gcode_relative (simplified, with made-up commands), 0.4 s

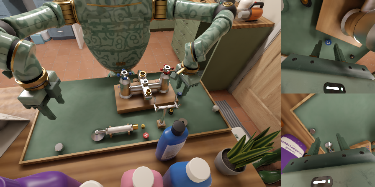R 578 -238 1038, 0 1 -100, -97 24 0, 54. L 484 264 942, 0 0 -100, -98 -21 0, 39. Base. Camera 892 -19 1440, -63 13 -76, 17 98 3

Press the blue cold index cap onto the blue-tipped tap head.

T2 G91 G1 X-0.5 Y0.3 Z-17.6
